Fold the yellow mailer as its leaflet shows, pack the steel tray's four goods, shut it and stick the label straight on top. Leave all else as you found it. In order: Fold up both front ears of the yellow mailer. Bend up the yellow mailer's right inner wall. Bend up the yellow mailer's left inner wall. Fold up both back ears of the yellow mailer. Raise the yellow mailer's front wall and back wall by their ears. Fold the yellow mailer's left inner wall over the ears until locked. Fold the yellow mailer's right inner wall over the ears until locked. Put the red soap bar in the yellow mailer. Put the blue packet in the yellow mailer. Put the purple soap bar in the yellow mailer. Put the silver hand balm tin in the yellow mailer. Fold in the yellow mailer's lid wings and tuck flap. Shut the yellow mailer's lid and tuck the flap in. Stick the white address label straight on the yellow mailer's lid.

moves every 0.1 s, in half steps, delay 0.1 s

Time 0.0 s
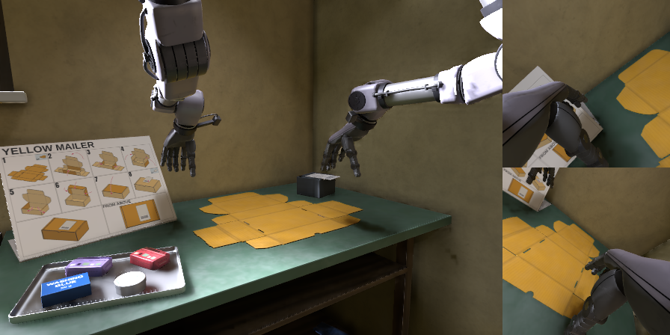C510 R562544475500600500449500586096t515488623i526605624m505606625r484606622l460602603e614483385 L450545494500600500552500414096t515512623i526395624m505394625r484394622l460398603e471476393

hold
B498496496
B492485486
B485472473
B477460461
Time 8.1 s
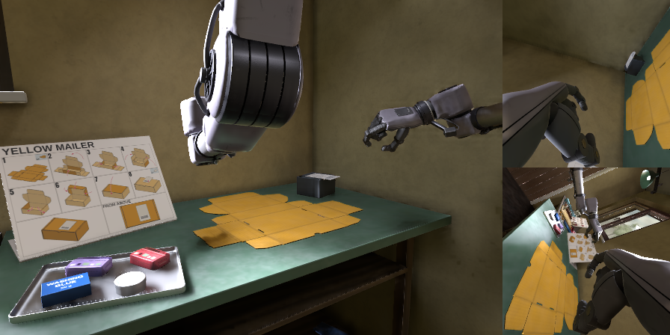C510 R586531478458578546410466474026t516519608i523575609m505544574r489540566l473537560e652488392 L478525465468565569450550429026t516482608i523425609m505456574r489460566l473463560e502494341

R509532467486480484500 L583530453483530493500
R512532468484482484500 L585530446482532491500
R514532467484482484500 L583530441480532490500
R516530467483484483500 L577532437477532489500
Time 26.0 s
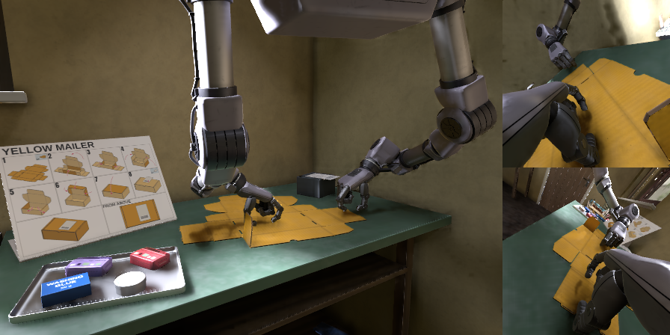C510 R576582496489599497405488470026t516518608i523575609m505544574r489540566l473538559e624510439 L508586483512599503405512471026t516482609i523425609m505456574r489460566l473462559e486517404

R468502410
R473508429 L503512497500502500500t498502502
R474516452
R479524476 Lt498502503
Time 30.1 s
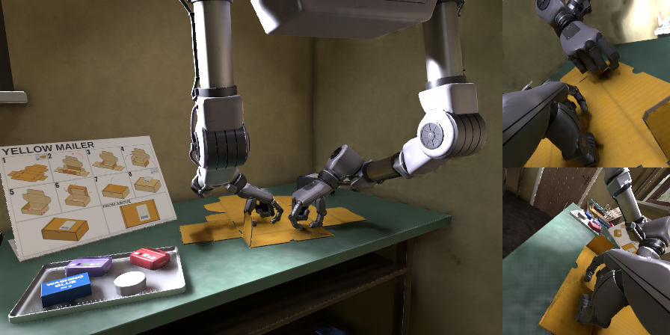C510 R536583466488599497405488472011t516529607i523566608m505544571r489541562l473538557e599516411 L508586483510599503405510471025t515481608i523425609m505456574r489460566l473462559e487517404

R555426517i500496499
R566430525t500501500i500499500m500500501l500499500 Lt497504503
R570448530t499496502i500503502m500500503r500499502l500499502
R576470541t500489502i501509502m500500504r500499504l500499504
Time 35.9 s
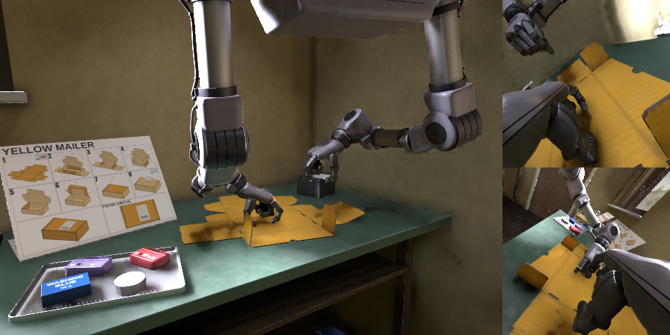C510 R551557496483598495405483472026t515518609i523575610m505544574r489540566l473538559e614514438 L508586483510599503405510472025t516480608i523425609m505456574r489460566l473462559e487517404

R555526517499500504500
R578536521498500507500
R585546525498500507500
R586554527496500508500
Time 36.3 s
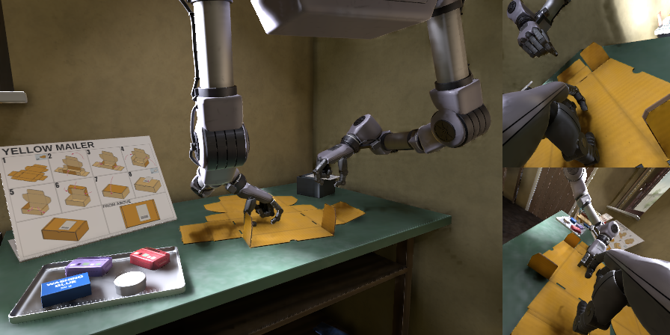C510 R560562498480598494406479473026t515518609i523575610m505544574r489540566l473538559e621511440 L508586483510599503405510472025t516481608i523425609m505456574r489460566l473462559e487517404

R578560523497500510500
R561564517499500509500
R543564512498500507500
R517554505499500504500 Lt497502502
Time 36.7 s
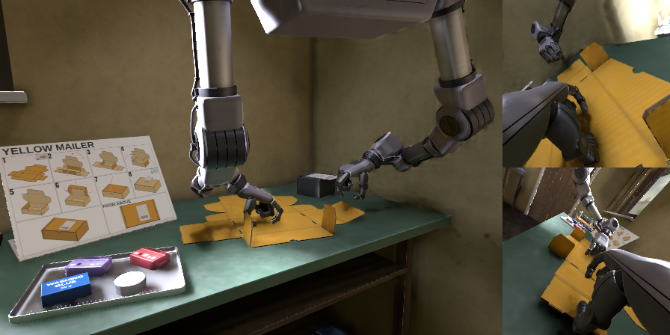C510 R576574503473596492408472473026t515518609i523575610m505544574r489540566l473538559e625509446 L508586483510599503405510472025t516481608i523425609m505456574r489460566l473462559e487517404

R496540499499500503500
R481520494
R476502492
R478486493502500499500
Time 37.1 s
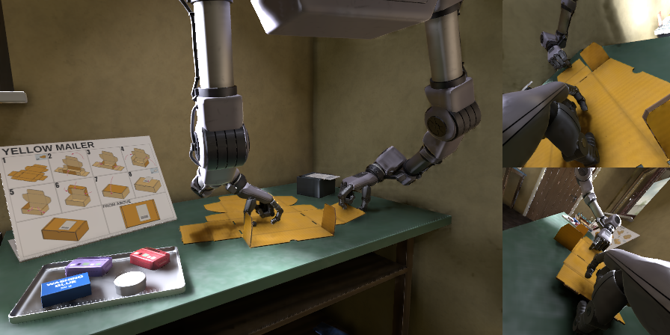C510 R577583503470595491409469473026t515518609i523575610m505544574r489540566l473538559e621510449 L508586483510599503405510472025t516481608i523425609m505456574r489460566l473462559e487517404

R483476495
R482468496501500497500 Lt497501503
R478462493501500496500
R469460490502500493500
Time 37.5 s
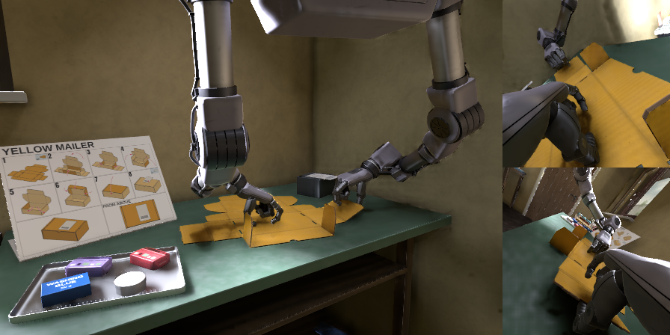C510 R572579502471595492409470473026t515518609i523575610m505544574r489540566l473538559e621510446 L508586483510599503405511472025t516481608i523425609m505456574r489460566l473462559e487517404

R462458490503500490500
R457456488504500486500t500500499
R455454486503500484500
R452452485503500490500
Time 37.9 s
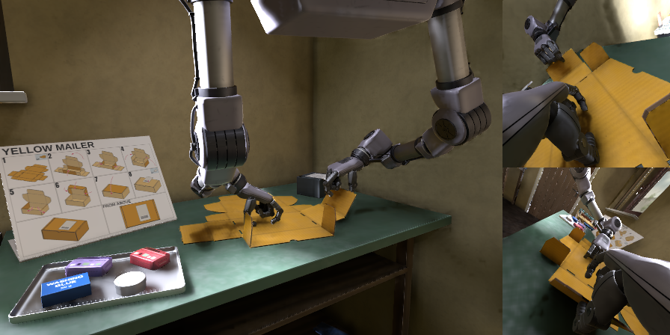C510 R565570500479597494406478473027t516517609i523575610m505544574r489540566l473538559e621511441 L508586483510599503405510472025t516481608i523425609m505456574r489460566l473462559e487517404

R453454487501500497500t500501500
R455460486t500501500
R458466489
R474482492
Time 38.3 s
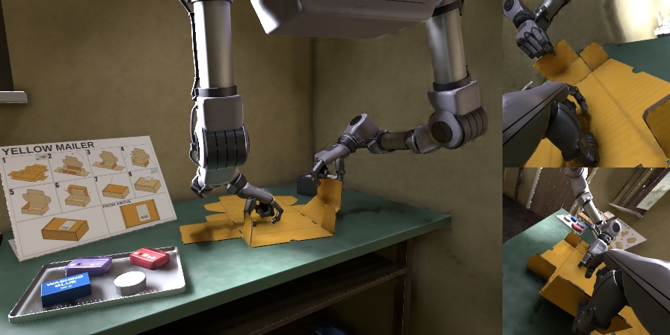C510 R554560497483598495406483472027t515517608i523575610m505544574r489540566l473538559e617513438 L508586483510599503405510472025t516481608i523425609m505456574r489460566l473462559e487517404

R489492498t500502500
hold
hold
hold
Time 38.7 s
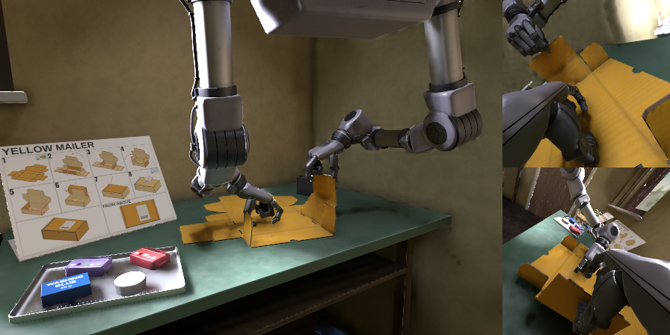C510 R551557496483598495406482472026t515518608i523575610m505544574r489540566l473538559e614514438 L508586483510599503405510472025t516481608i523425609m505456574r489460566l473462559e487517404

R528510507
R555522517499500503500
R573536521
R571542521499500503500
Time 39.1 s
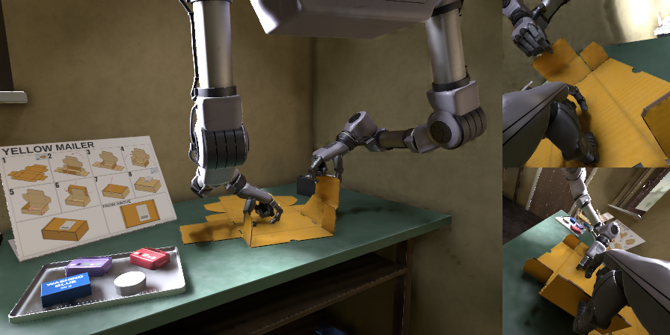C510 R556560497482598495406481472026t515518608i523575610m505544574r489540566l473538559e619512439 L507586483510599503405510472025t516480608i523425609m505456574r489460566l473462559e487517404

R569538520
R555518517
R519476506502500495500t500499500
R476438493504500492500
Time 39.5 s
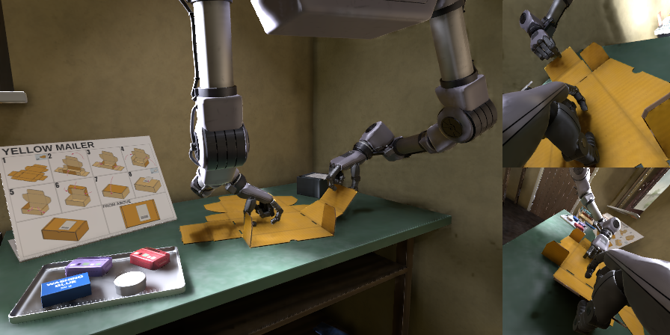C510 R570567501481598494406480473025t515519608i523575610m505544574r489540566l473538559e626509442 L508586483510599503405511472025t516481608i523425609m505456574r489460566l473462559e487517404

R433450479503500490500 Lt498500503
R407484471502500493500 L499508498
R394508470502500495500 L487488494
R396520469 L471466489
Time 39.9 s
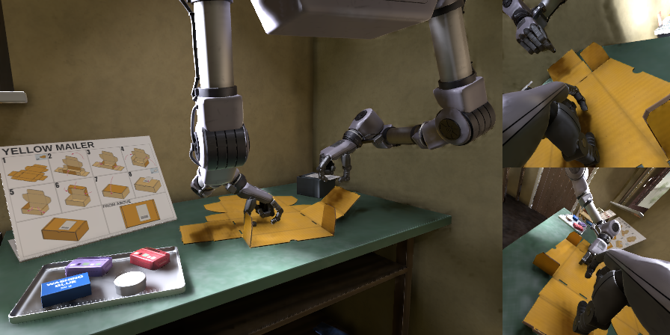C510 R559558498486599496405486472026t515518608i523575610m505544574r489540566l473538559e620512439 L507586483510599503405510472024t516480608i523425609m505456574r489460566l473462559e487517404

R400534470499500498500 L438458482t500501500
R400546470 L410468473t501501498
R405556472 L396484469t502501498
R419564476 L393494468
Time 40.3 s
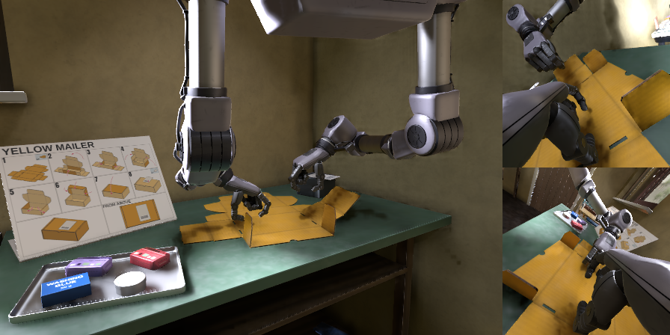C510 R537565492489599496405488472026t515518608i523575610m505544574r489540566l473538559e600517434 L496579479511599503405512472025t514481610i523425609m505456574r489460566l473462559e478517399

R450568486 L396498469
R481566494 L398498470
R497544499 L396500471
L400502470
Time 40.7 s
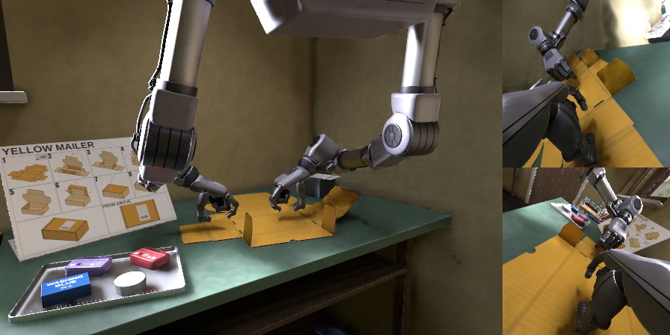C510 R525579488489599496405488472026t515518608i523575610m505544574r489540566l473538559e588518433 L473578473512599503405512472026t516482609i523425609m505456574r489460566l473462559e462515395

L416512473
L440522481
L467518491
L486508496
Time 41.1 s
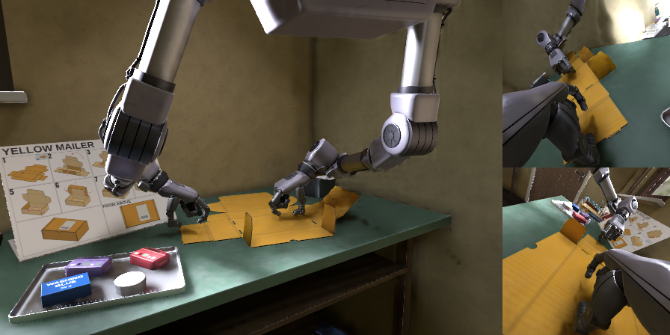C510 R525581488488599496405488472026t515518608i523575610m505544574r489540566l473538559e588518433 L455580467512599503405512472026t516482609i523425609m505456574r489460566l473462559e450511394

hold
hold
hold
hold
hold
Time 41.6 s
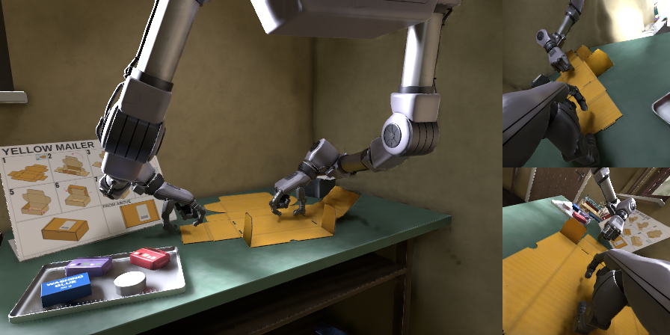C510 R525581488488599496405488472026t515518608i523575610m505544574r489540566l473538559e588518433 L453581467512599503405512472026t516482609i523425609m505456574r489460566l473462559e450510394

L502502499
hold
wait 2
R503516501 L504514501
R505532502 L509526501
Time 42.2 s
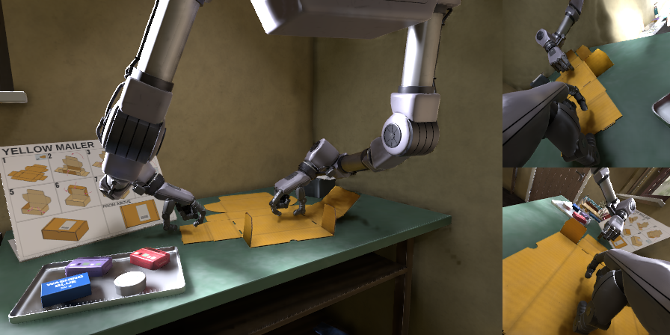C510 R525581488488599496405488472026t515518608i523575610m505544574r489540566l473538559e588518433 L453582467511599503405512472026t516482609i523425609m505456574r489460566l473462559e450510394

R505534502500498500500 L511528502500498500500
R501524502 L511522502
R498512501 L515512505
L517506505
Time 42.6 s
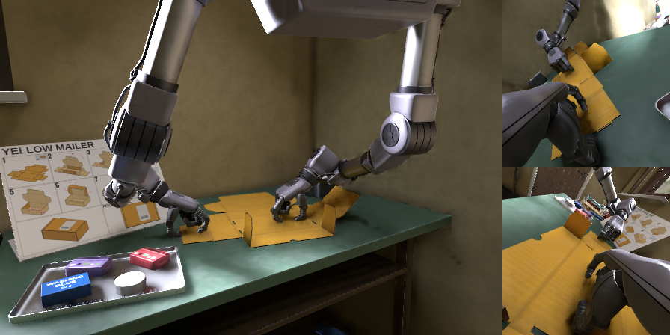C510 R526586489489599496405488471026t517518607i523575610m505544574r489540566l473538559e588517435 L456587467512599503405512471027t516482608i523425609m505456574r489460566l473462559e452511396

R499510496t498500502 L513504502
L513504500501500497500t499498500
Rt497500502 L511496500504500492500
L511488500504500488500t499497500
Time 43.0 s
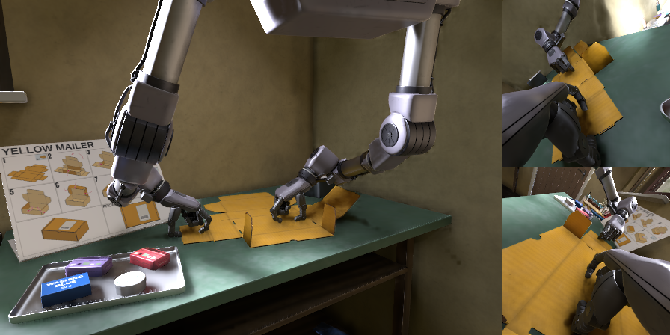C510 R526586489489599497405489471026t517518607i523575610m505544574r489540566l473538559e588517435 L457587468511599504405512471029t516485609i523425609m505456574r489460566l473462559e453512396

L510482503504500486500t499495499
Rt497500503 L510478503504500486500
L514474504504500486500t500493498
L519472506504500486500t500491497
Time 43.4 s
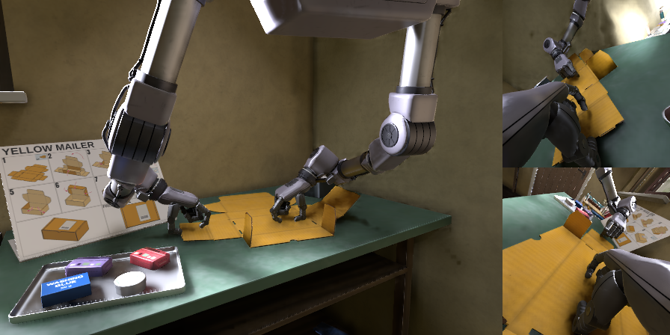C510 R526586489489599497405489471027t516517607i523575610m505544574r489540566l473538559e588517435 L458583468520598506406521471031t515487610i523425609m505456574r489460566l473462559e452511395

L524468508504502486500
L533466509502502489500t500489497
Rt497502503 L547466513501500496500t500489497
Rt497503503 L559466517499500503500t500489497
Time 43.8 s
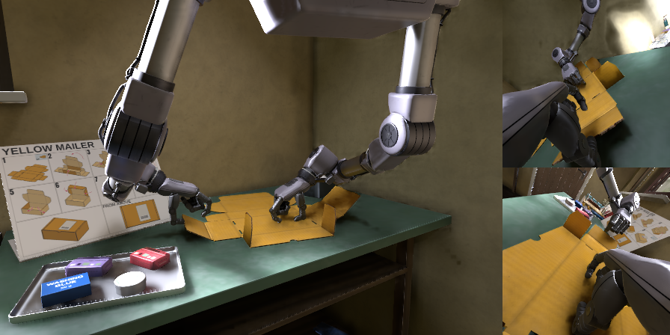C510 R525586488490599497405489471028t516516608i523575610m505544574r489540566l473538559e588517435 L460575469526596508408527472030t516486608i523425609m505456574r489460566l473462559e451511394

L569466520497500510500t500489498
Rt497504503 L572464519496500512500t499492499
L564458518497500510500
L550450514t500504502
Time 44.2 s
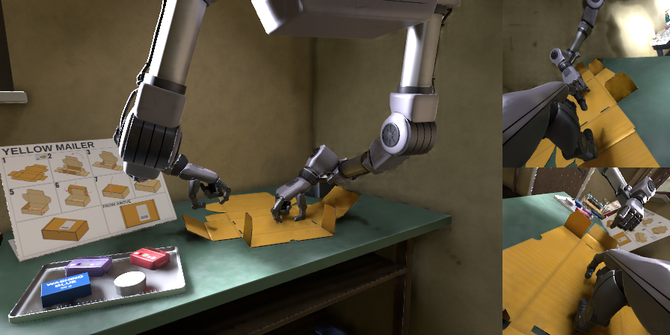C510 R527586489490599497405489472023t515521608i523575610m505544574r489540566l473538559e588517434 L473567473517598506406518471019t515475606i523425609m505456574r489460566l473462559e457513391

Rt498498503 L545454514t500507502
Rt498498502 L543464512t500507502
Rt498497502 L527480510
L511492502
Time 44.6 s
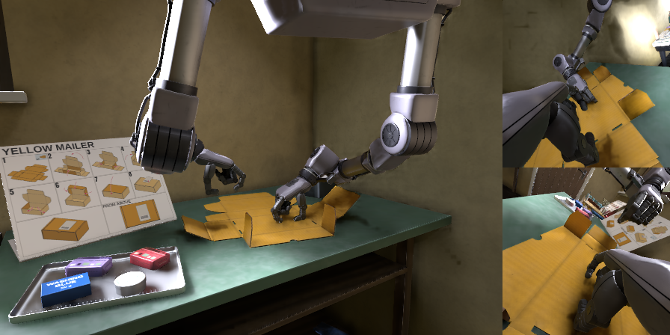C510 R526586489490599497405489472024t515521608i523575610m505544574r489540566l473538559e588517434 L483558475517598505406517471025t515481608i523425609m505456574r489460566l473462559e464515392

Rt498496502
hold
L498500501
R499512498t498497503
Rt498496503
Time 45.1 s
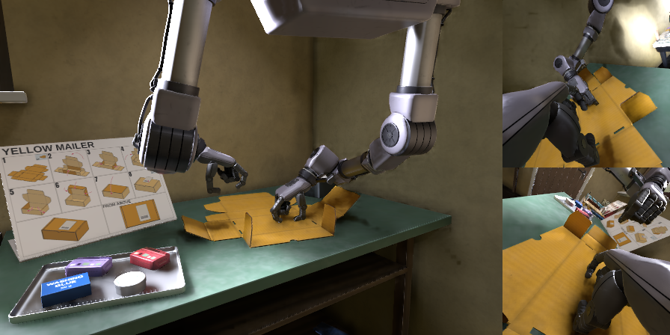C510 R526586489490599497405489471025t515519608i523575610m505544574r489540566l473538559e588517435 L483558476517598505406518471026t515482608i523425609m505456574r489460566l473462559e465515393

hold
hold
L497500499
hold
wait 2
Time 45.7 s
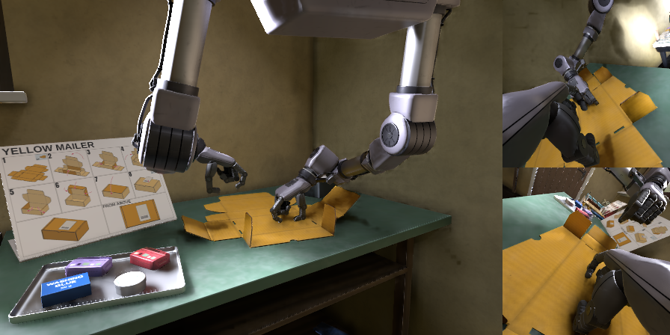C510 R526586489490599497405489472025t516519608i523575610m505544574r489540566l473538559e588517435 L483558476517598505406518471026t515482608i523425609m505456574r489460566l473462559e464515393

Rt498497502 L474508492499502498500
L447518483501502496500
L422528477502500493500
L412536472504500492500
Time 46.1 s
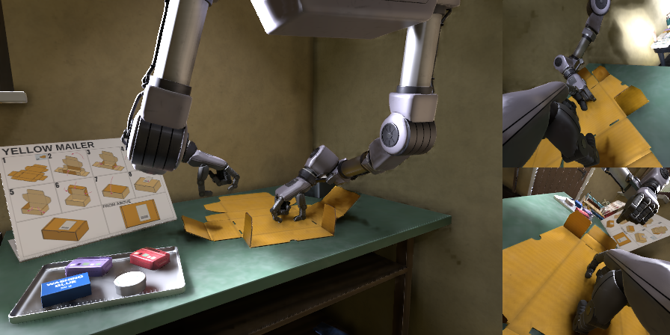C510 R526586489489599497405489472025t516519608i523575610m505544574r489540566l473538559e588517435 L476560473519598505406520472026t515482608i523425609m505456574r489460566l473462559e460514392

L414548473504500492500
Rt498498503 L422558477503500490500
L443562484503500490500
Rt498499503 L464560489502500493500
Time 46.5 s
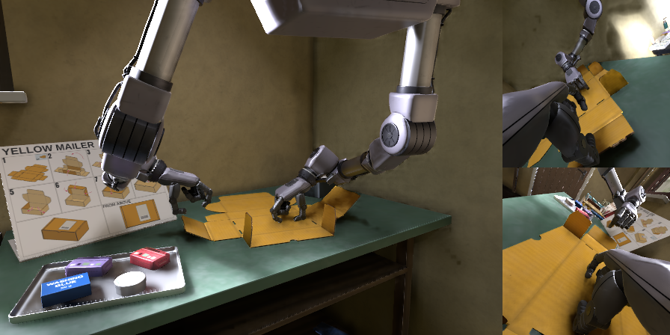C510 R526586489489599497405489471025t516519608i523575610m505544574r489540566l473538559e588517435 L458571468527596508408528473026t515482608i523425609m505456574r489460566l473462559e450510391

L490548497501500496500
L509534501
L521514505
Rt498498502 L525498506501500502500
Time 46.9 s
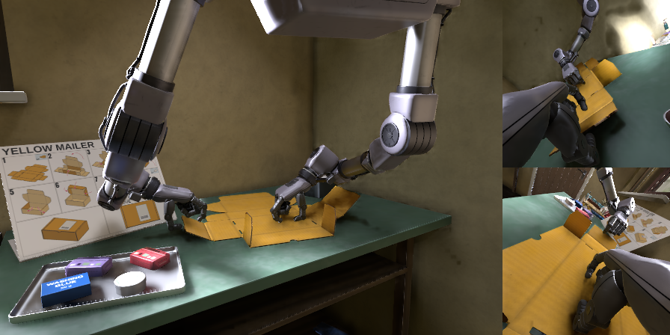C510 R526586489490599497405489471025t516519608i523575610m505544574r489540566l473538559e588517435 L457580468530595508409531473026t515482608i523425609m505456574r489460566l473462559e450510397

L526482508
L528468507499500504500
L534460511497500510500
L540460511496500512500
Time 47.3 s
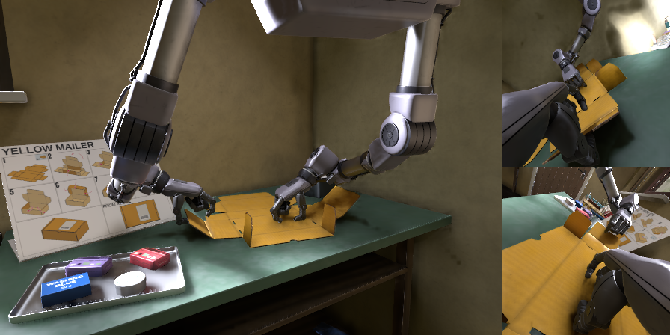C510 R526586489490599497405489471025t516519608i523575610m505544574r489540566l473538559e588517435 L463575470527596508408528473027t515482609i523425609m505456574r489460566l473462559e452511394

L543456514496500514500
Rt498499502 L545454514496500512500
L547454513496500508500
L548454515
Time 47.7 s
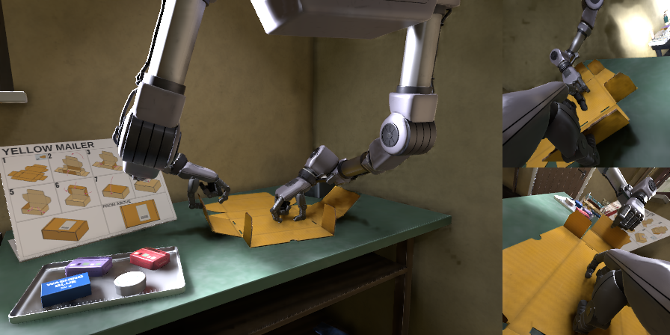C510 R526586489490599497405489471025t516519608i523575610m505544574r489540566l473538559e588517435 L472566472517598505406518472027t515482609i523425609m505456574r489460566l473462559e457513391

Rt498500503 L547460513
L540468511500500500500t500499499
L525482506
L511492502
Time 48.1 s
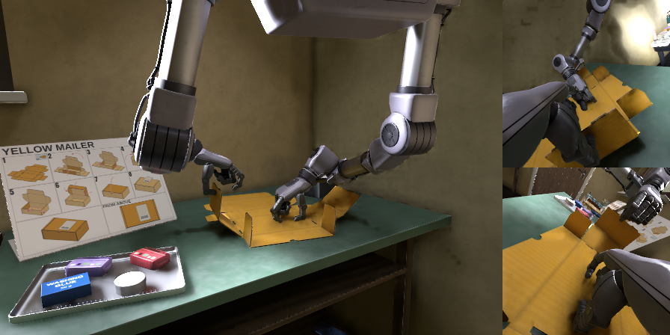C510 R526586489490599497405489471024t516520608i523575610m505544574r489540566l473538559e588517435 L482558475516599505406517472027t515483608i523425609m505456574r489460566l473462559e463515392

hold
Lt501499500
Rt498499502
hold
L496502499t500498500
L474512492
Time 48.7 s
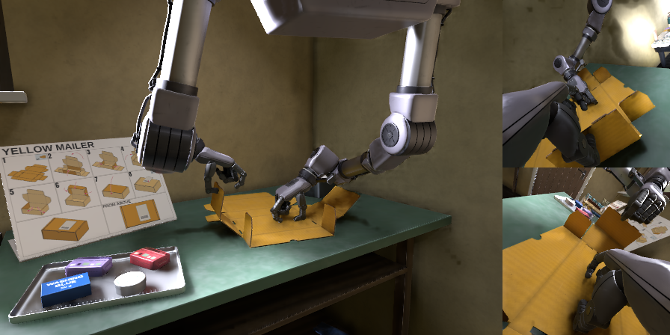C510 R526586489490599497405489471024t516520608i523575610m505544574r489540566l473538559e588517435 L482558475517598505406517472027t516483608i523425609m505456574r489460566l473462559e464515393

L448524485501500497500t500498500
L429540479
L420554478501500496500
L424560489
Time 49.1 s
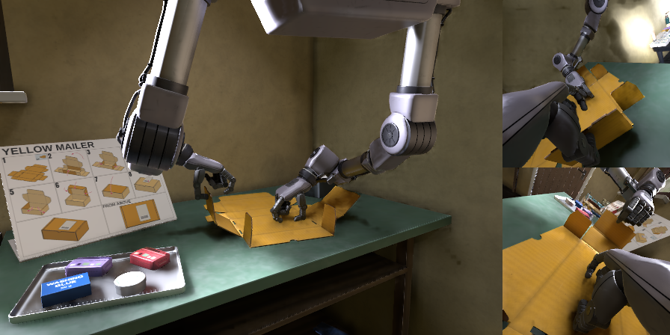C510 R526586489490599497405489471024t516520608i523575610m505544574r489540566l473538559e588517435 L473563473518598505406519472026t516481608i523425609m505456574r489460566l473462559e457513391

L429556508
Rt499500502 L445530549t500501500
L460502584501500504500
L470490602500500506500
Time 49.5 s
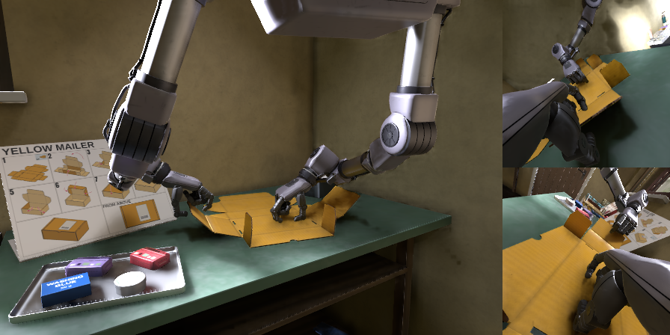C510 R526586489490599497405489471025t515519608i523575610m505544574r489540566l473538559e588517435 L458573475520598505406521472025t516481608i523425609m505456574r489460566l473462559e451510399

R497506499 L478494599498500507500
R498484507 L507514585498500507500
R498458524499502503500 L538536565499500509500
R500452559t500499500 L555546542499500509500
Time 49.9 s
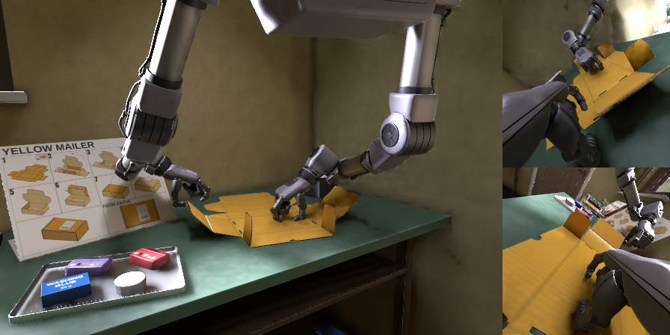C510 R526585489489599497405489471025t515519609i523575610m505544574r489540566l473538559e588517435 L455573496516599505405517472026t516482608i523425609m505456574r489460566l473462559e450505422

R498464590t501499499 L554540526498500507500
R496476608 L532524512
R502486607
R528496592
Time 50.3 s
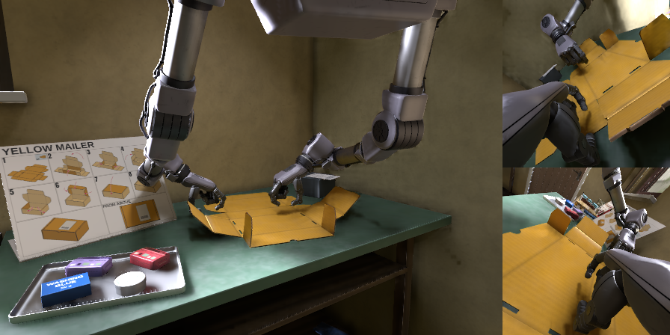C510 R526577506489599496405488472025t515519609i523575610m505544574r489540566l473538559e587515450 L465581502512599503405512472026t516482608i523425609m505456574r489460566l473462559e457505430

R560502574
R587506554
R599510541
R584518527
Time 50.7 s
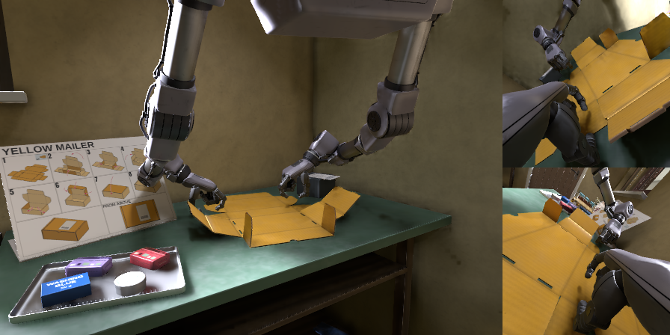C510 R537577523488599496405488472026t516518609i523575610m505544574r489540566l473538559e592509466 L465581502512599503405512472026t516482608i523425609m505456574r489460566l473462559e457505429

R559524517
R533518509
R512508504
hold
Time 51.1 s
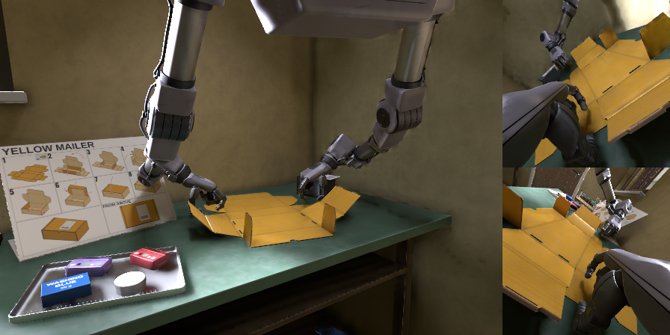C510 R551581528488599496405488472026t516518609i523575610m505544574r489540566l473538559e598506470 L465581502512599503405512472026t516482608i523425609m505456574r489460566l473462559e457505429

hold
hold
hold
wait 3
R497516499 L503516501
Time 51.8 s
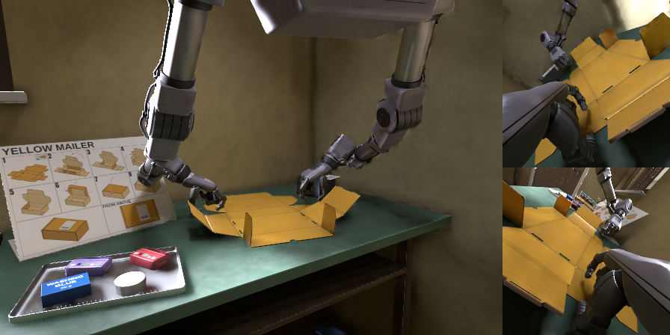C510 R551581528489599496405488472026t516518609i523575610m505544574r489540566l473538559e598506470 L465581502512599503405512472026t516482608i523425609m505456574r489460566l473462559e457505429

R495532498 L506530500
R491530499 L509530501
R491520499 L507522502
R490512497 L508510504
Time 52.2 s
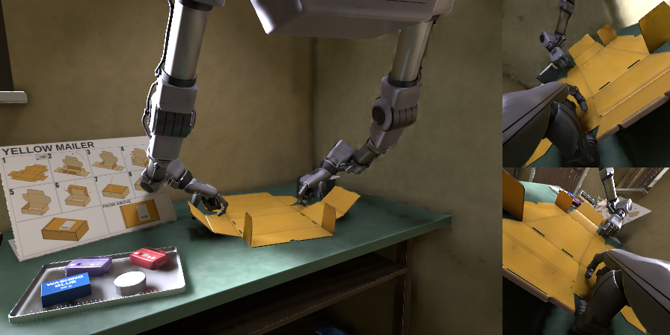C510 R550586527488599496405488472026t516518609i523575610m505544574r489540566l473538559e596505473 L466587502512599503405513472026t516482608i523425609m505456574r489460566l473462559e457503433

R489504498 L511504502
R487504494 L515504501t499500501
R487504494 L513504502
Lt499500501
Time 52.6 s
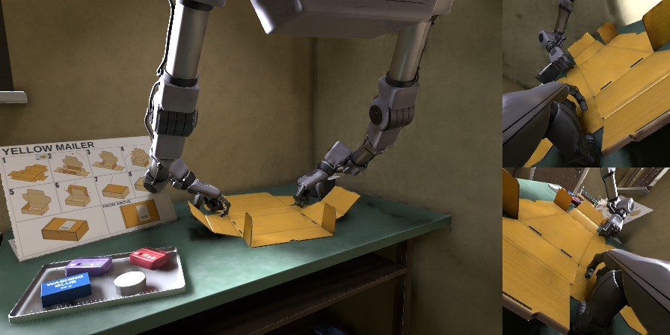C510 R547587527489599497405488472026t516518608i523575610m505544574r489540566l473538559e594505473 L468587503511599503405512472027t516482608i523425609m505456574r489460566l473462559e458503434

R496504495501498502500 L508504497
Rt499501500
Lt498498501
L506504498
Rt499502501 L506496498501500496500
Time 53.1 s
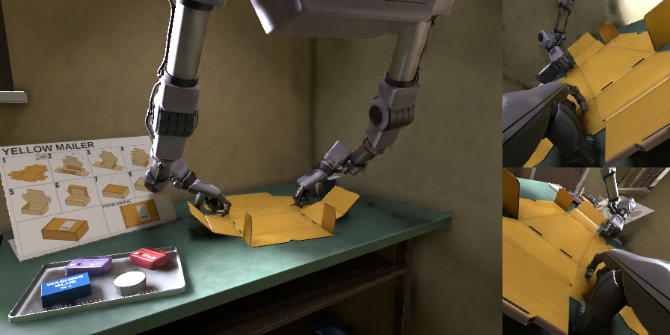C510 R547587527489599497405488472027t516517608i523575610m505544574r489540566l473538559e594505473 L468587503511599503405511472028t516484608i523425609m505456574r489460566l473462559e458503434

Rt499502501 L506486498502500493500t499497501
L506478498502500493500t499496500
Rt499503501 L506474500502500495500t500495499
L509472501501500496500t500494499
